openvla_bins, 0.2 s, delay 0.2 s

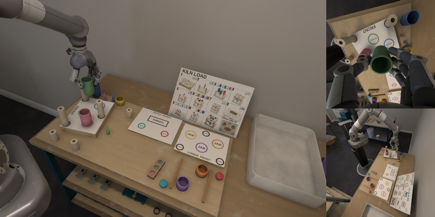R -388 -134 1049, -8 73 68, 60 -51 62, 48, tips 0 -35 176, 30 29 178, 0 37 179, -30 29 177. Base. Camera 1711, 8 -74 -67

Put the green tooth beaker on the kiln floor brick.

119 154 149 128 128 128 54 128 127 129 128 128 128 128 129 129 128 128 128 128 128 128
